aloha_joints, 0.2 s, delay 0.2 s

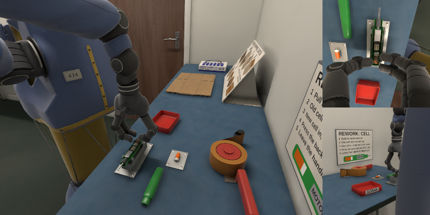R joints 122 26 -109 134 -67 17 -6, 520 -39 68, 0 1 -100, -92 -39 0, 14, tips 0 -20 159, 15 17 160, -15 17 160. Torso joints 505. Camera 907 -317 444, -60 64 -48, 74 67 -5
[2.123, 0.446, -1.909, 2.336, -1.163, 0.292, -0.100, 0.09, 0.000, -0.020, 0.159, 0.015, 0.017, 0.160, -0.015, 0.017, 0.160, 0.505]

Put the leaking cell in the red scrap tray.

[2.103, 0.444, -1.919, 2.338, -1.161, 0.263, -0.101, 0.07, 0.000, -0.018, 0.158, 0.015, 0.015, 0.159, -0.015, 0.015, 0.159, 0.505]
